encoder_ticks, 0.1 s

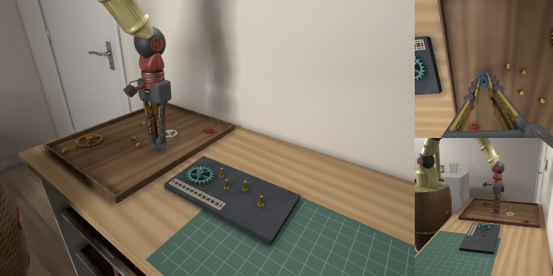R joints -3 27 21 97 0 35 -14, 601 31 898, -1 0 -100, -29 96 0, 16. Torso joints 247. Camera 316 -639 1277, 51 72 -48, 82 -57 0
2013,2358,2289,3149,2047,2445,1890,16,247

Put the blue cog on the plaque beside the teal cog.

2038,2346,2276,3142,2047,2476,1848,0,247
